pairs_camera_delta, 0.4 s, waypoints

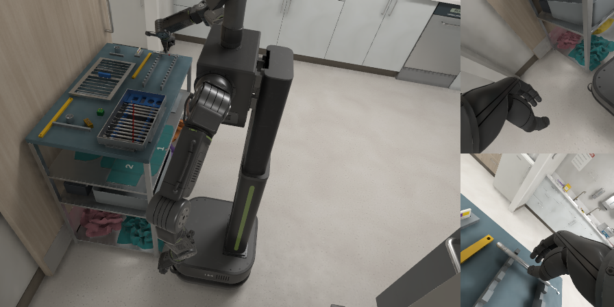R -351 -570 1758, -11 65 75, 14 -74 66, 12, tips 12 27 105, 20 51 106, 5 52 106, -8 34 56, -18 32 50. L -222 433 1239, 14 71 69, 98 -1 -19, 30, tips 13 -18 105, 18 -61 105, 3 -60 105, -10 -61 102, -23 -62 92. Base. Camera 1807, 11 -69 -72

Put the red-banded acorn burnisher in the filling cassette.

R: position x=-5 y=+16 z=+15 rotation rx=+0.0 ry=-0.3 rz=-0.4 grip=+1 thumb thumb_x=+0 thumb_y=+0 thumb_z=+0 index index_x=+0 index_y=+0 index_z=+0 middle middle_x=+0 middle_y=+0 middle_z=+0 ring ring_x=+0 ring_y=+0 ring_z=+0 little little_x=+0 little_y=+0 little_z=+0 | L: position x=+0 y=+0 z=+0 rotation rx=+0.1 ry=+0.0 rz=+0.0 grip=-1 thumb thumb_x=+0 thumb_y=+0 thumb_z=-1 index index_x=+0 index_y=+1 index_z=+0 ring ring_x=+0 ring_y=+0 ring_z=+0 little little_x=+0 little_y=+0 little_z=+0 | base forward=+0 left=+0 turn_left=+0.0
